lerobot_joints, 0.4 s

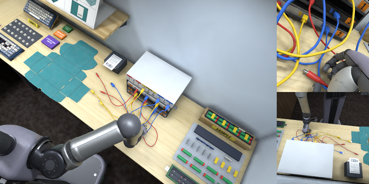R joints 116 42 -17 112 -24 42 23, 392 -371 11, 18 23 -96, 78 -62 0, 16, tips 14 18 90, 14 57 92, 6 37 62, -9 34 55. Torso joints 834. Base. Camera 81 -424 1130, 44 12 -89, 36 -93 5
{"j1.pos": 115.8, "j2.pos": 41.8, "j3.pos": -17.0, "j4.pos": 111.9, "j5.pos": -24.4, "j6.pos": 42.4, "j7.pos": 23.3, "grip.pos": 20, "thumb_x.pos": 13.7, "thumb_y.pos": 18.3, "thumb_z.pos": 90.5, "index_x.pos": 14.2, "index_y.pos": 57.2, "index_z.pos": 91.6, "middle_x.pos": 5.5, "middle_y.pos": 36.6, "middle_z.pos": 61.8, "ring_x.pos": -8.5, "ring_y.pos": 34.0, "ring_z.pos": 55.4, "t1.pos": 833.5, "forward.pos": 0.0, "left.pos": 0.0, "turn_left.pos": 0.0}

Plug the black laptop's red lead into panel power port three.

{"j1.pos": 112.7, "j2.pos": 42.1, "j3.pos": -14.8, "j4.pos": 110.2, "j5.pos": -23.9, "j6.pos": 42.9, "j7.pos": 23.2, "grip.pos": 13, "thumb_x.pos": 14.7, "thumb_y.pos": 24.3, "thumb_z.pos": 89.4, "index_x.pos": 14.7, "index_y.pos": 53.8, "index_z.pos": 90.6, "middle_x.pos": 5.5, "middle_y.pos": 36.6, "middle_z.pos": 61.9, "ring_x.pos": -8.5, "ring_y.pos": 34.0, "ring_z.pos": 54.8, "t1.pos": 833.5, "forward.pos": 0.2, "left.pos": 0.0, "turn_left.pos": 0.0}
